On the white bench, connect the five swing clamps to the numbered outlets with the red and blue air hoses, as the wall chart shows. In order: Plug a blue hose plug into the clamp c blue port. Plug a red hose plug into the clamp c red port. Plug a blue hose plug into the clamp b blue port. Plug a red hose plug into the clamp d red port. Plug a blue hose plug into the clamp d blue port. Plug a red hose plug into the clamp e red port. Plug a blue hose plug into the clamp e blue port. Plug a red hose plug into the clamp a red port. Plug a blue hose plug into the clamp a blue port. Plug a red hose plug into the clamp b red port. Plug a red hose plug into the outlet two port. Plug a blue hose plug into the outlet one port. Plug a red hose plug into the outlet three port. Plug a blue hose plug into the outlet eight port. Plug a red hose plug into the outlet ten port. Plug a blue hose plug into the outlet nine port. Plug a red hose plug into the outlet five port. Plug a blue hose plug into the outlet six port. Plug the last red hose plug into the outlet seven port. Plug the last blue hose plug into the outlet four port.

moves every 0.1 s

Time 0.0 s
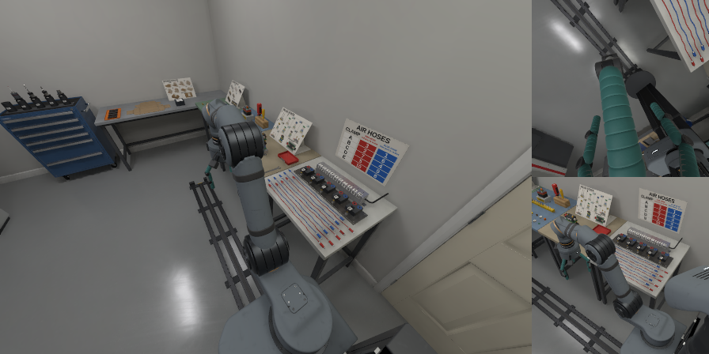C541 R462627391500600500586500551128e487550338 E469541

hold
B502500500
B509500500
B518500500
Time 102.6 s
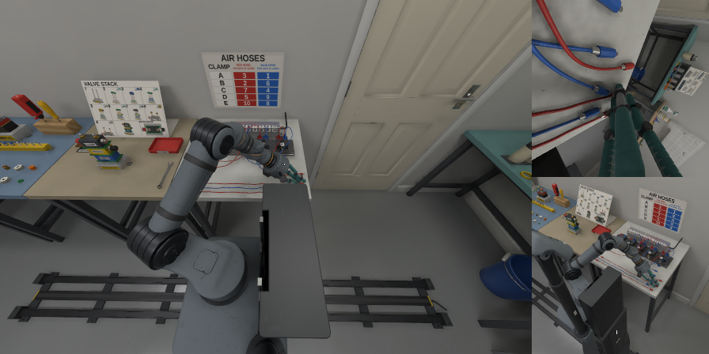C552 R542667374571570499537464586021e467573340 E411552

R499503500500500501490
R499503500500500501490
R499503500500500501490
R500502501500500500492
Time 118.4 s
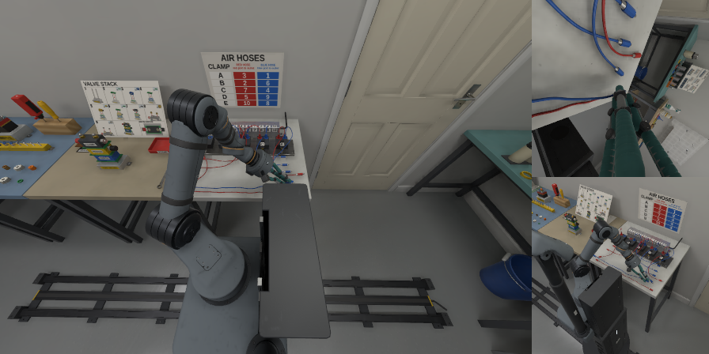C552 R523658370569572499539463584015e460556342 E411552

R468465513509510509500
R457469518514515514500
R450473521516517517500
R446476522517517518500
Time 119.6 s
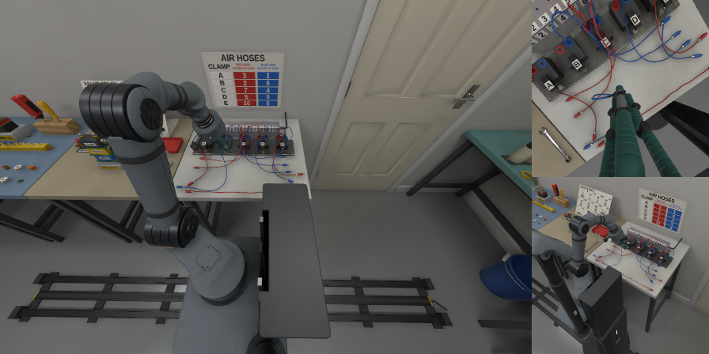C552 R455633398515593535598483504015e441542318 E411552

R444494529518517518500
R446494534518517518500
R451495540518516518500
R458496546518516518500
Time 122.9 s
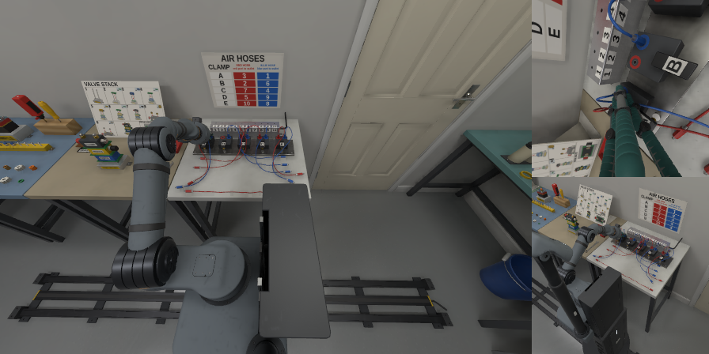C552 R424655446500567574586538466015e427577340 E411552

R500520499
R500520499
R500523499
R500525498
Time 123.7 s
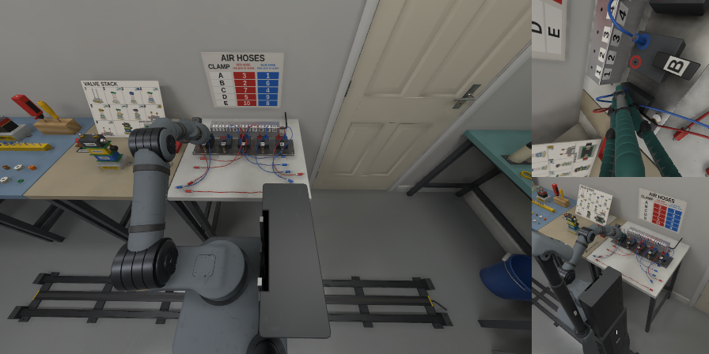C552 R424655446500567575586538466015e427578339 E411552

hold
hold
R500501502
R500500502
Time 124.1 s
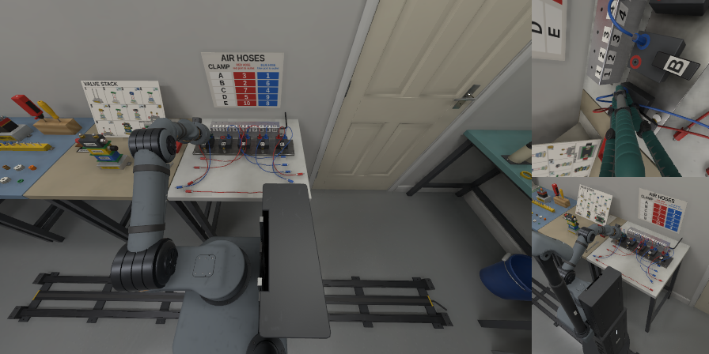C552 R424656446500567575586538466015e427578339 E411552

hold
hold
R499500501501500500510
R499500500500500500506
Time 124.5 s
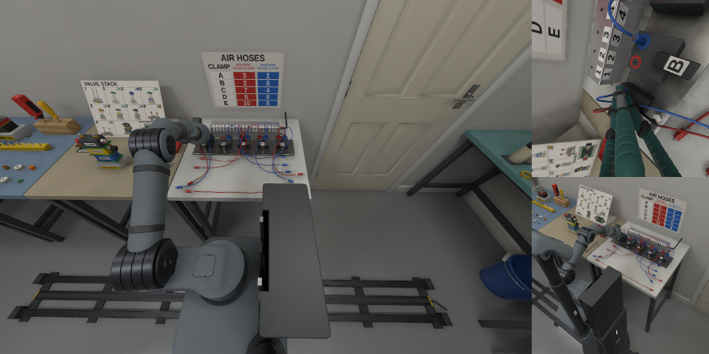C552 R424655445500566575586538466017e427578338 E411552

hold
R500501500
hold
hold
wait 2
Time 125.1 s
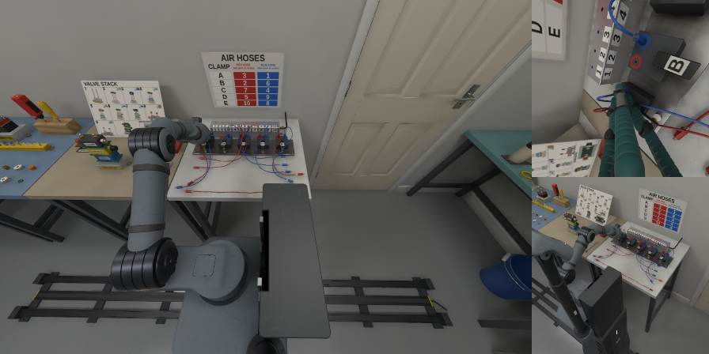C552 R424655445500567574586538466021e427578338 E411552

R500493493
R501485484
R507475474500499499500
R513472469498498498500
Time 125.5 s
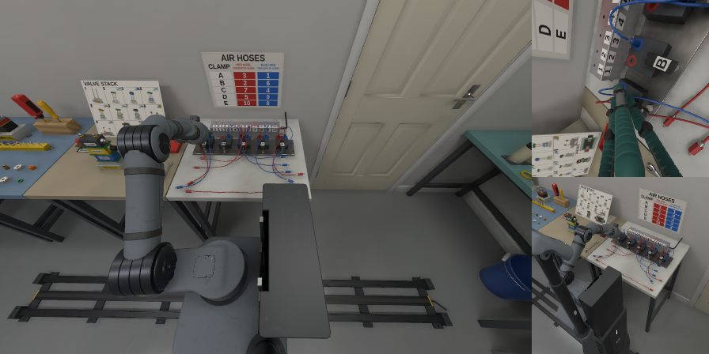C552 R426648437500567574587537467022e428571332 E411552

R518477474495496495500
R521485480492493493500
R523488483490492492500
R528488481489491490500e524465505
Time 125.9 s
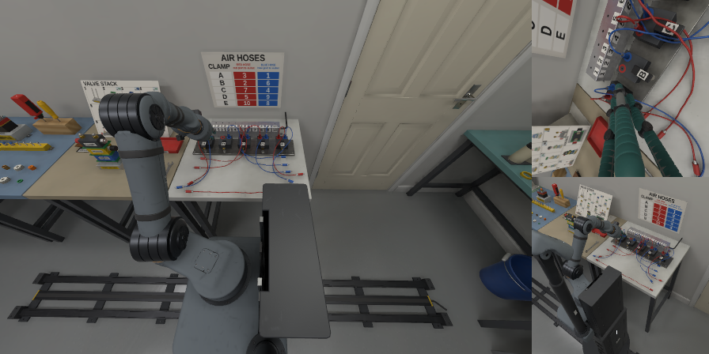C552 R435640428501574567593524472022e434552330 E411552

R535486474485487486500e530472498
R541484468482483483500e533478494
R548487468480482483500e530486494
R549492467479481482500
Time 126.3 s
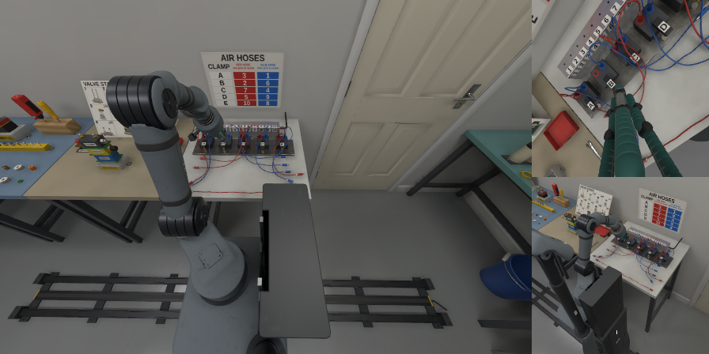C552 R453634414508588547600495493022e445542327 E411552

R547496467479481481500
R547500467480482481500
R548503468480483481500
R548505467480483481500
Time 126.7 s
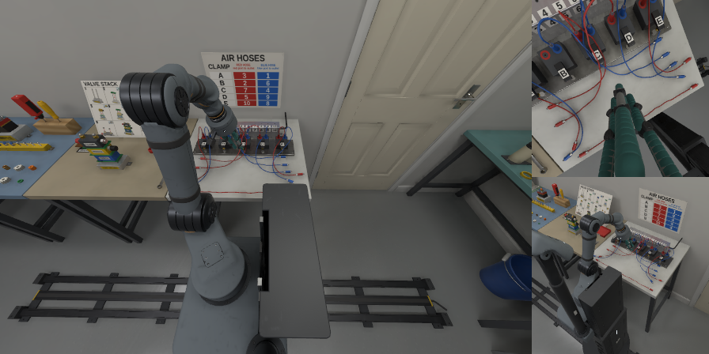C552 R473634400523594525592471525022e451541328 E411552

R548508467480483481500
R547510467480482480500
R546513468480482480500
R544515469480482480500
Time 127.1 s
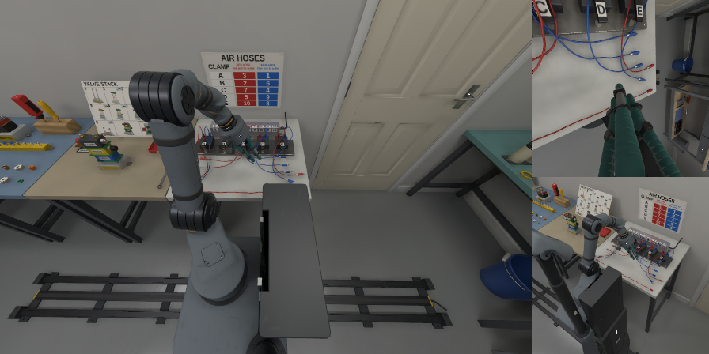C552 R493639386545589507571459557022e454542330 E411552

R544518469481483480500
R543520469481483480500
R542524468482484482500
R540527470485486485500
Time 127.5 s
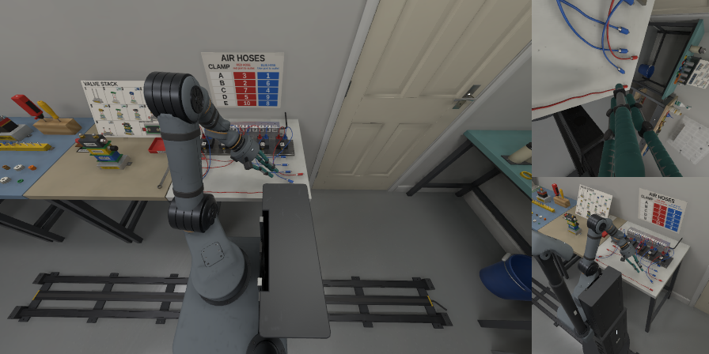C552 R511649372567575499543463582022e455545338 E411552

R534527473492492491500
R527524478
R519519484e513510507
R512514489e508509503
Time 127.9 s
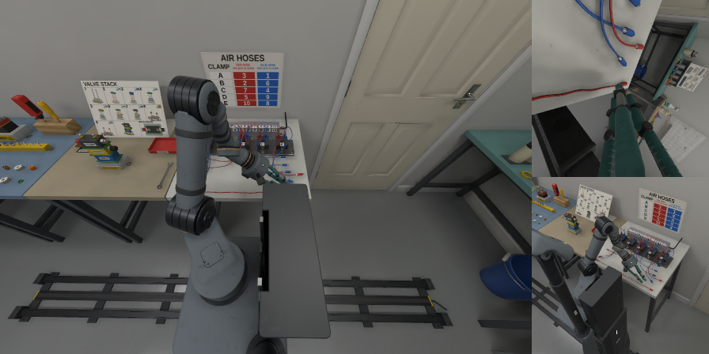C552 R521658364570571499538465586022e461550344 E411552

R505506495e504505501
R501502499
hold
hold
R500500500
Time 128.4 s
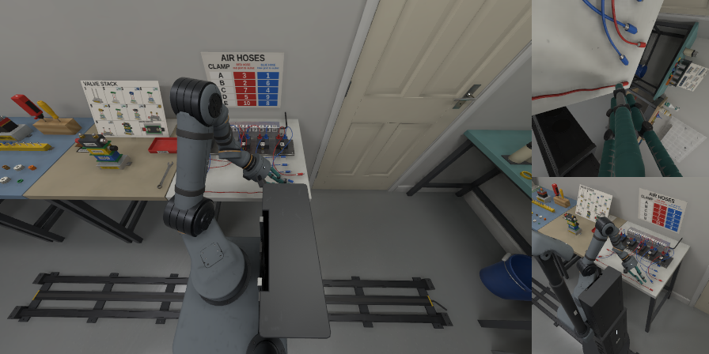C552 R522659363570571499538464586022e463551345 E411552

hold
R501499500
hold
hold
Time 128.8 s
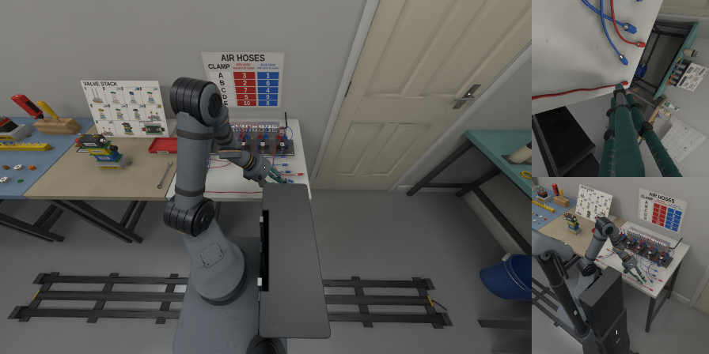C552 R522659363570571499538464586022e463551345 E411552

R502501500
R511504499
R522507498499499500500e514508500
R527508498e517509499
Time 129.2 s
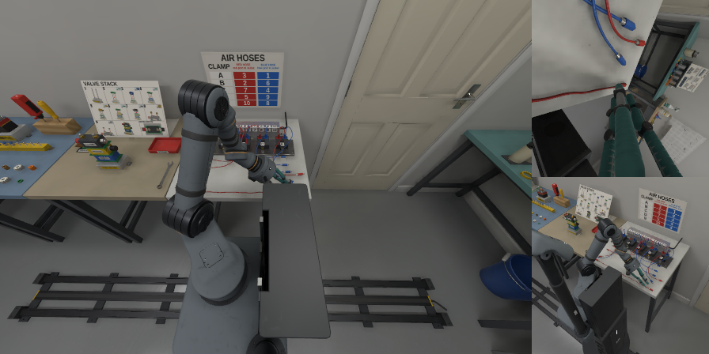C552 R529661362570571498537465586022e466553345 E411552

R525508498e517509500
R522511499
R519513500
R512512500
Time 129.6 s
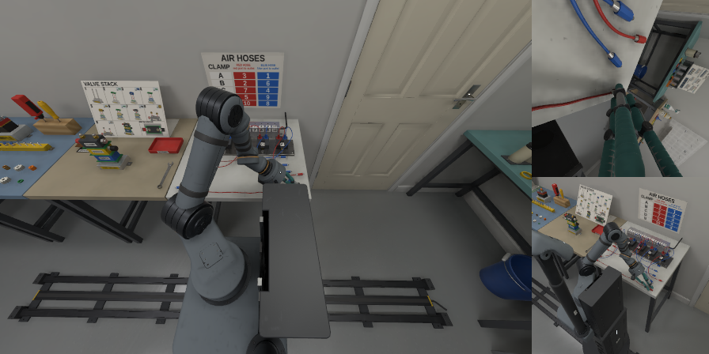C552 R538666362570571498537466586022e474557347 E411552

R504509500
R499505501
hold
hold
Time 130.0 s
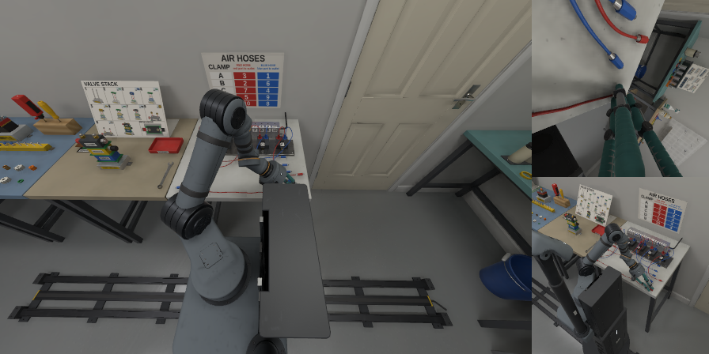C552 R538668362571570499537465586021e475559348 E411552

R499503500500500501490
R499503500500500501490
R499502500500500501481
hold
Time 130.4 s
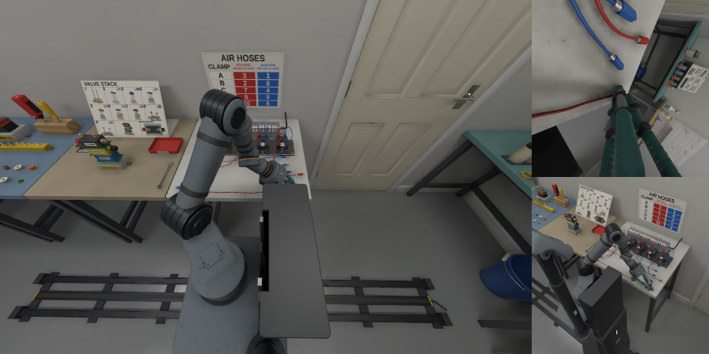C552 R538668362571571499537465586015e475559348 E411552

hold
hold
hold
hold
R500491499
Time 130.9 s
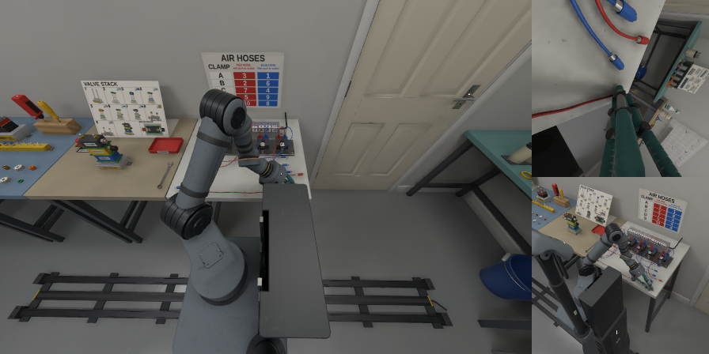C552 R538668362571571499537465586015e475559348 E411552

R498480500
R492469504502502502500
R482465509504505504500
R470466515509509508500
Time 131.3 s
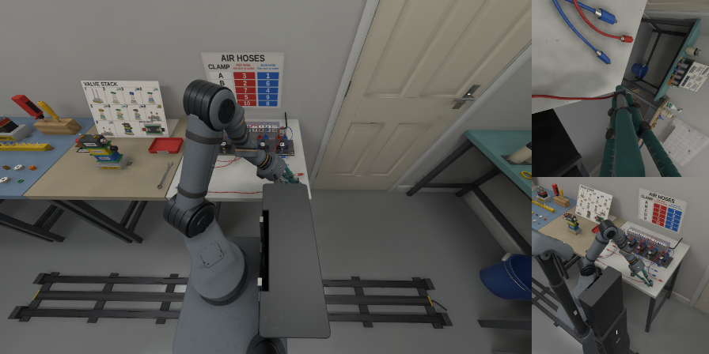C552 R534656364568573499541463584015e469550340 E411552

R461469520513513513500
R454472524516516516500
R450475526518517518500
R448479527518517518500
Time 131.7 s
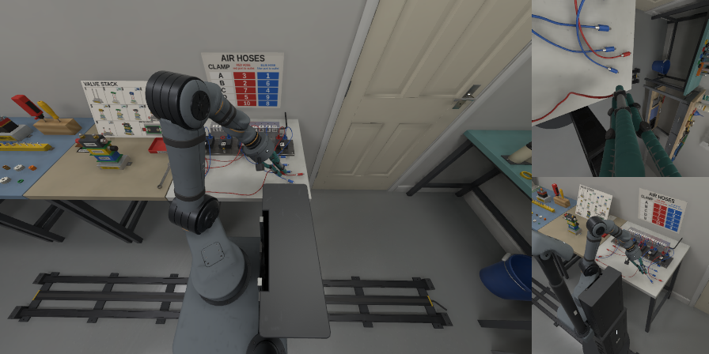C552 R515643373552585504566457562015e460542329 E411552

R446482527518516519500
R445485527518516519500
R444487527518517518500
R444490528518517518500
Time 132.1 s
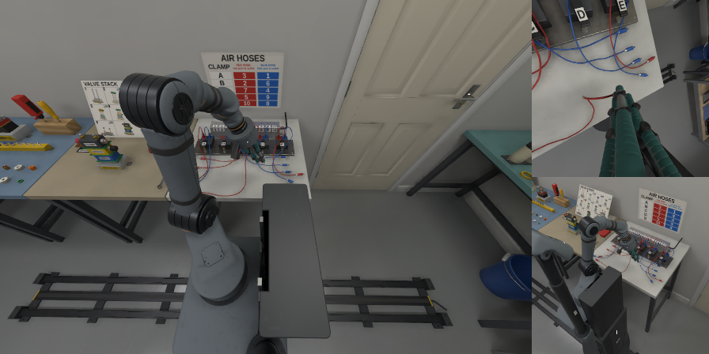C552 R492636385531593518588465532015e455540321 E411552

R443491529518516518500
R443493529518516518500
R444494530518517518500
R446495533518517518500
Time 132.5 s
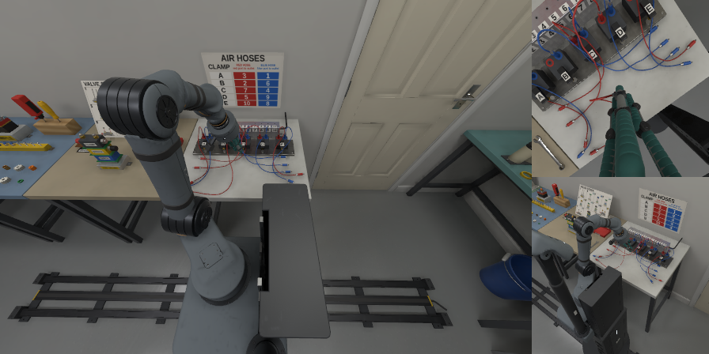C552 R468633398514592537599484501015e449540318 E411552

R449495537518516518500
R455495543518516518500
R461495548518516517500
R470498554518516517500
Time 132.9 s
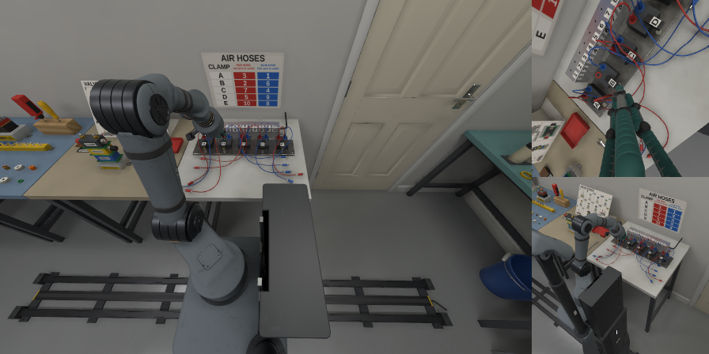C552 R449631416504582557596512476015e443542322 E411552

R478501557518516516500
R486513555513512512500
R489526549508507507500
R492535535505503504500
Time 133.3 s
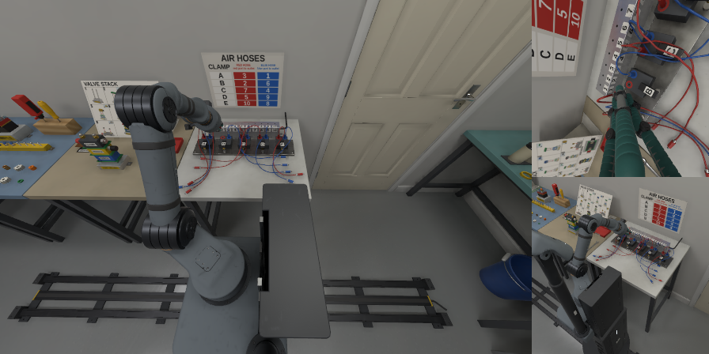C552 R443636439502571570587533464015e439552337 E411552

R495536519
R497529508
R498522503
R499513501
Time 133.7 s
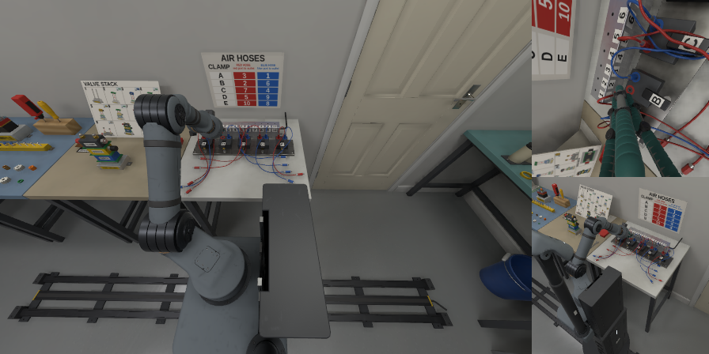C552 R441649445502569572586535464015e438560345 E411552

hold
hold
hold
hold
R500501500
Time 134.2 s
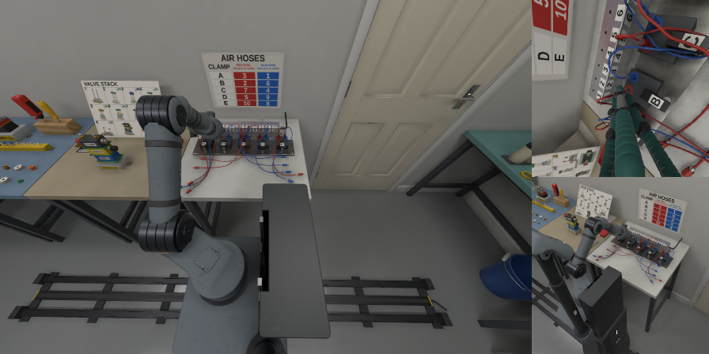C552 R441650445502569572586535464015e438561346 E411552

R500502500
R500503500
R499505500
R499506500
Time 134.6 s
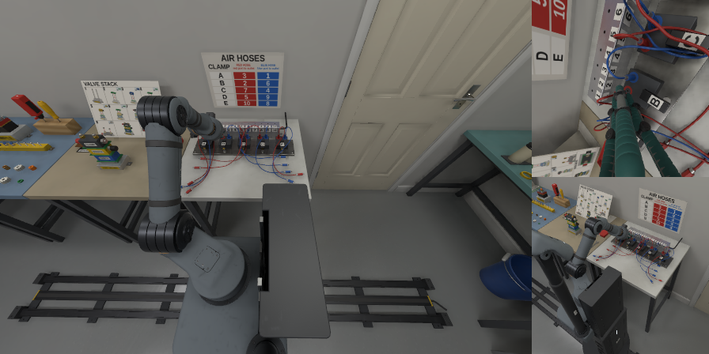C552 R441651445502569572586535464015e438561347 E411552

R500506500
R500506500
R500506500
R500505500
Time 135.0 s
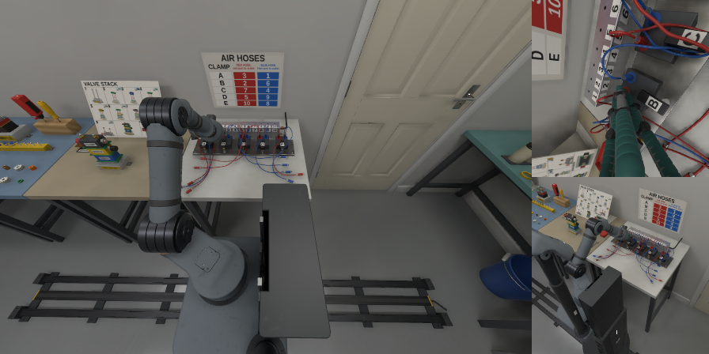C552 R441654445502569572586535464015e438563348 E411552

R500506500500500501500
R500508499
R500509499
R500511499
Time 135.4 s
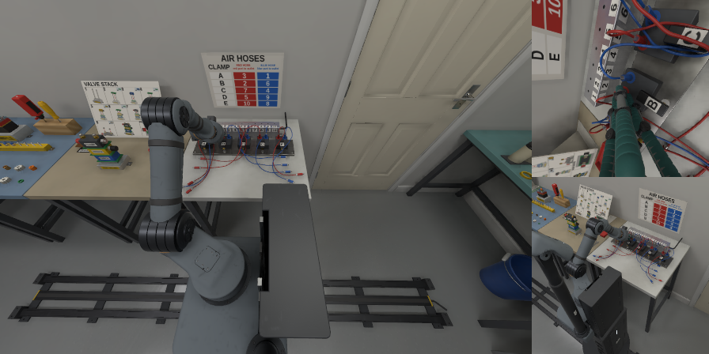C552 R441654445501568573586537465015e439563349 E411552

R500513499
R500514499
R500516499
R500518499
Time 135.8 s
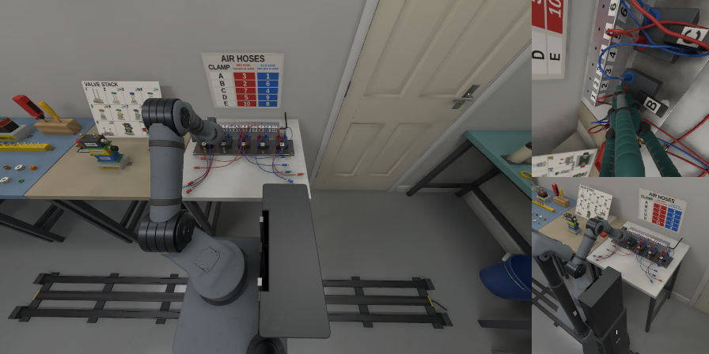C552 R441655446501567574586537466015e438564350 E411552

R500520499
R500521499
R500502502500500500500
hold
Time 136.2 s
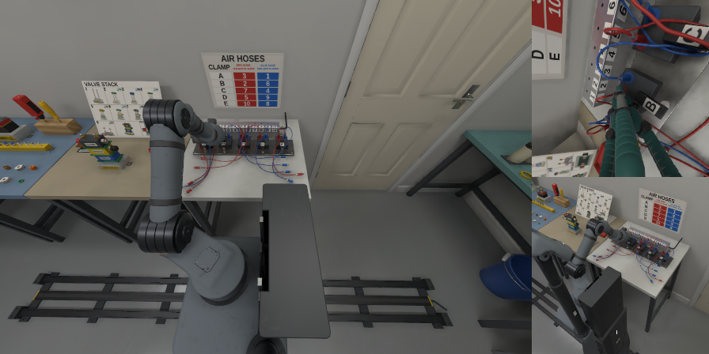C552 R441656445501566575586538466015e439565350 E411552

hold
hold
hold
hold
R500500502
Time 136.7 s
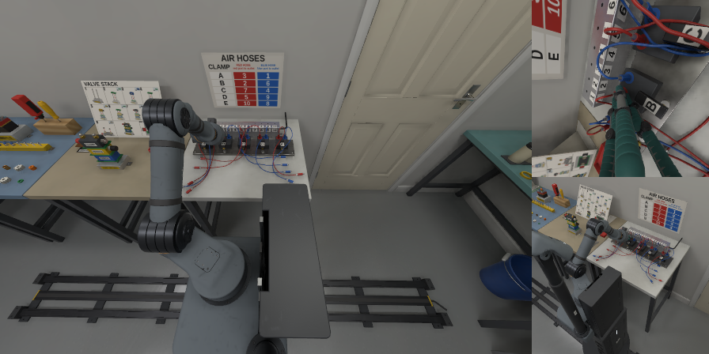C552 R441656445501567575586537466015e439564349 E411552

R500499502
hold
hold
R500499501500500500510
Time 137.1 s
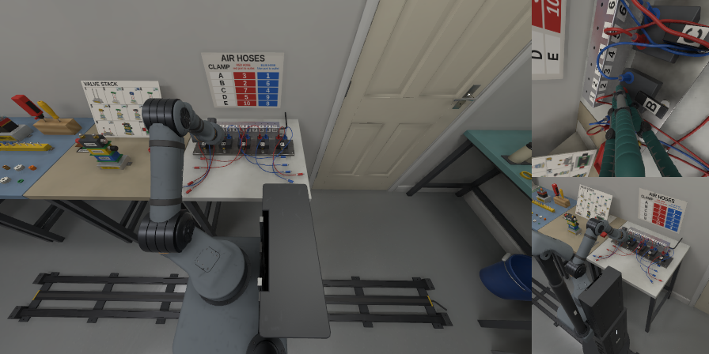C552 R441656445501567574586537465015e439564349 E411552

R500499501500500500506
hold
hold
hold
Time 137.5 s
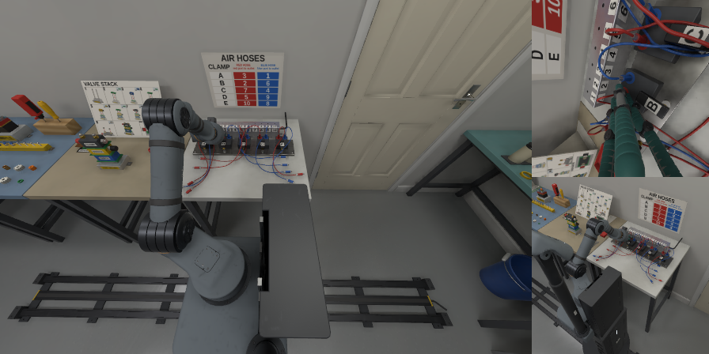C552 R441656445501567574586537465021e439564349 E411552

hold
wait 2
R499500500
R499501500
hold
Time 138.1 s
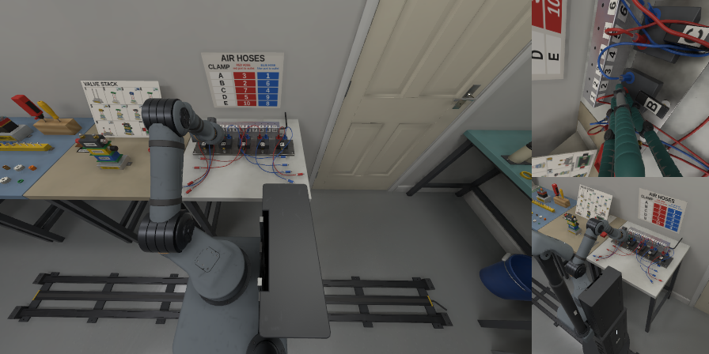C552 R441656445501567574586537465021e439564349 E411552

hold
hold
R499493492
R499485484
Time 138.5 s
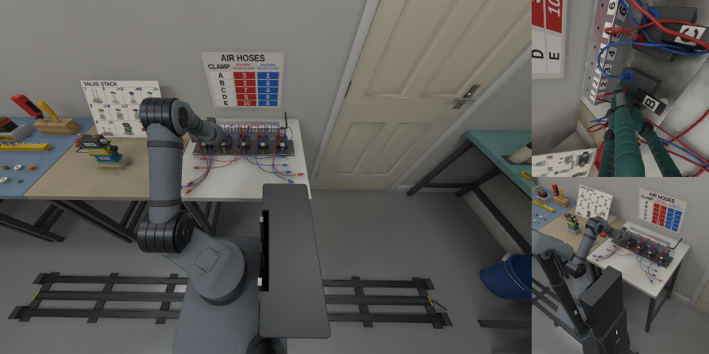C552 R441654442501567574586537466021e438563347 E411552

R499476476495502502500
R498471471489505505500
R497470470482508508500
R495472469476510510500
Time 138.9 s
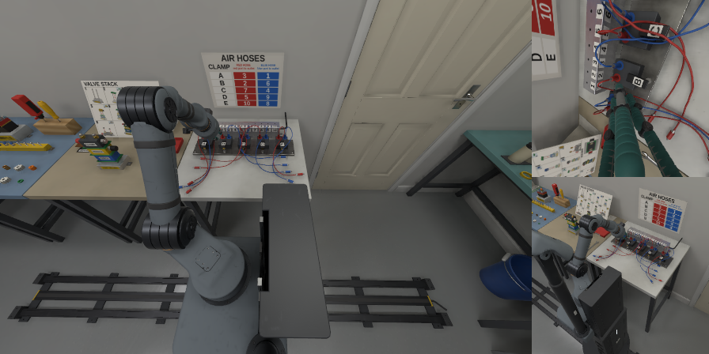C552 R439642430500580560579536451022e439552337 E411552

R492474467473510512500
R490477464473511512500
R490485463473511512500
R490493461473511512500
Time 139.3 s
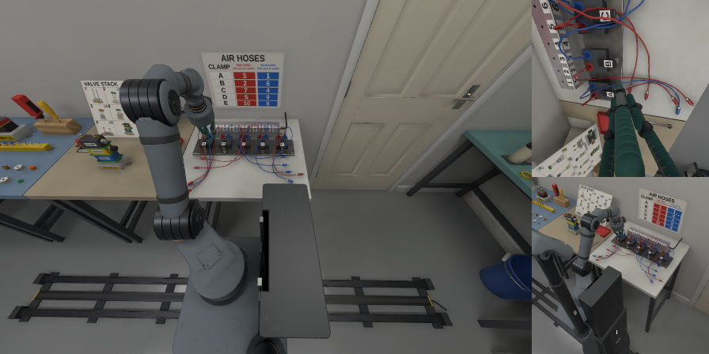C552 R435633415492596526564525427022e442548338 E411552

R491501461473511513500
R492506462473511513500
R492512463473511513500
R492516464472511513500
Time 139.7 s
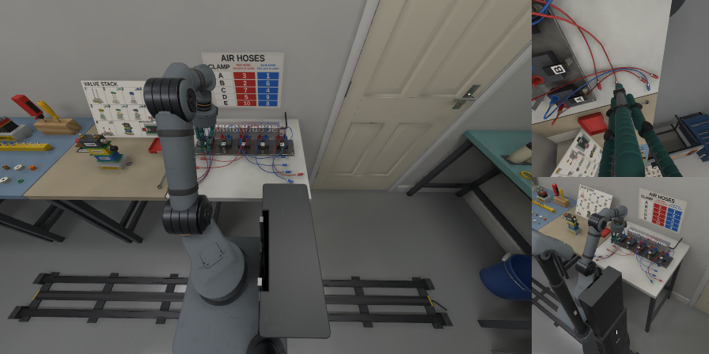C552 R431637398475596491548504412022e448551346 E411552

R491519466472511512500
R491522469473511512500
R490526471473511513500
R489528472475510512500
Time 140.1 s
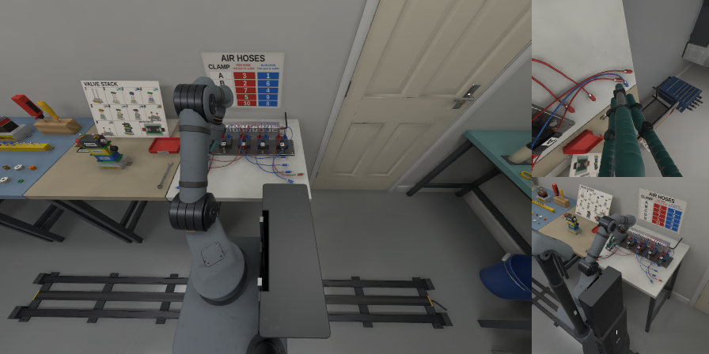C552 R427647385455580460535475410022e455561360 E411552

R488529475482507508500
R488528477491504504500
R490522481497502502500
R494515488
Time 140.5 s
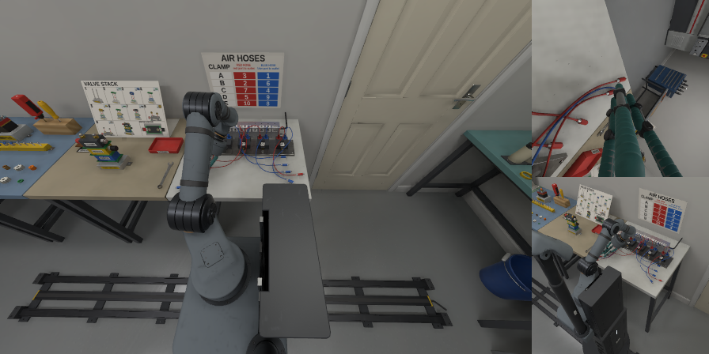C552 R423658376447571453532465412022e456568365 E411552

R498508495
hold
hold
hold
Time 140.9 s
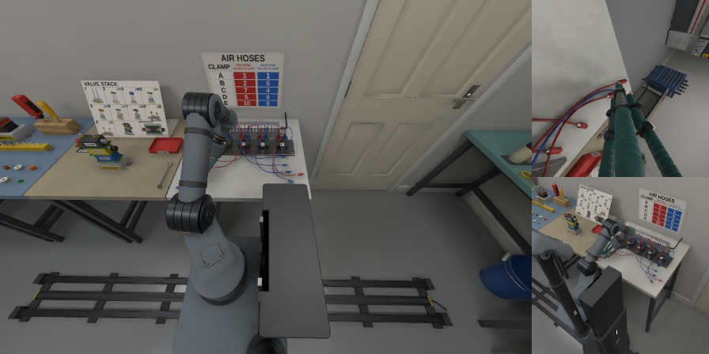C552 R422659375447571453532465412022e456569365 E411552

hold
R489507489499494500500
R478514478499489500500
R477516478500491500500
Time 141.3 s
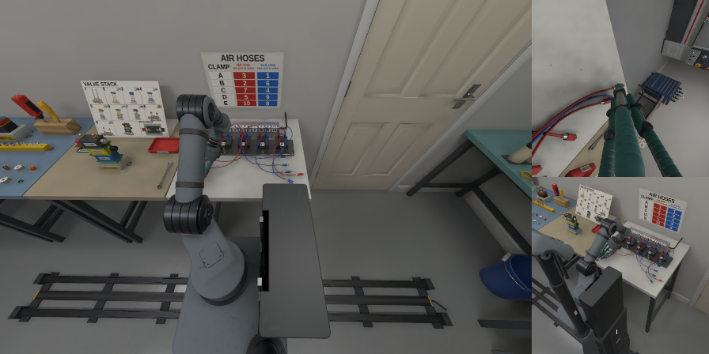C552 R416663369452570448540465416022e451570365 E411552

R485514484
R494512492
R498510497
hold
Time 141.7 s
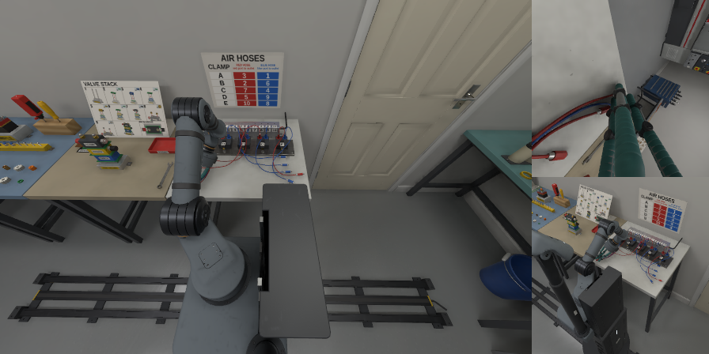C552 R413668366453570447541465416022e447572365 E411552

R500503500
hold
hold
R500503500500500500490
R499503500500500499490
